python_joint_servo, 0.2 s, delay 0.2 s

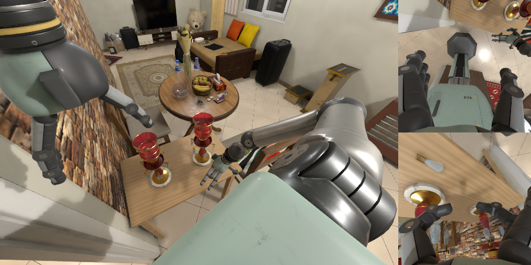R joints 19 82 -68 114 -21 -13 -16, 376 -347 120, 32 30 -90, -49 86 11, 38, tips 0 -30 129, 23 102 130, 0 27 130, -23 102 129. L joints 152 10 -97 106 -74 60 -79, 335 -28 671, 0 0 -100, 0 -100 0, 126, tips 0 76 145, 23 -74 147, 0 -74 147, -23 -74 147. Torso joints 857. Base. Camera 115 -53 862, 52 -42 -74, -63 -78 0
right.servo_j([0.337, 1.430, -1.191, 1.993, -0.375, -0.231, -0.286])
right.gripper.move(0.038)
right.move_thumb(0.000, -0.030, 0.129)
right.move_index(0.023, 0.102, 0.130)
right.move_middle(0.000, 0.027, 0.130)
right.move_ring(-0.023, 0.102, 0.129)
left.servo_j([2.654, 0.181, -1.690, 1.852, -1.283, 1.042, -1.374])
left.gripper.move(0.126)
left.move_thumb(0.000, 0.076, 0.145)
left.move_index(0.023, -0.074, 0.147)
left.move_middle(0.000, -0.074, 0.147)
left.move_ring(-0.023, -0.074, 0.147)
torso.move(0.857)
base.move(0.000, 0.000, 0.000)

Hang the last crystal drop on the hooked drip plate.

right.servo_j([0.530, 1.223, -1.262, 1.799, -0.807, -0.384, -0.801])
right.gripper.move(0.042)
right.move_thumb(0.000, -0.030, 0.128)
right.move_index(0.023, 0.102, 0.129)
right.move_middle(0.000, 0.028, 0.130)
left.servo_j([2.654, 0.181, -1.690, 1.852, -1.283, 1.043, -1.375])
